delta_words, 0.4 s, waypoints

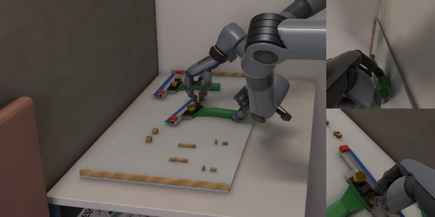R 84 595 1643, -5 100 0, -99 -5 9, 5, tips 16 36 123, 24 58 125, 6 57 124, -13 40 67. L 198 625 1554, -62 72 32, -28 18 -94, 10, tips 15 -28 123, 25 -64 125, 6 -45 63, -14 -43 56. Camera 650, -2 36 93, 100 5 0

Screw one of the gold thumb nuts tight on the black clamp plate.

R left 2 down 7 cw 45 close 1t502501500i500500499m500502501r500500500 L down 5 near 1 tipnear 1 cw 1 close 10t507472490i497530487m500500500r500500500
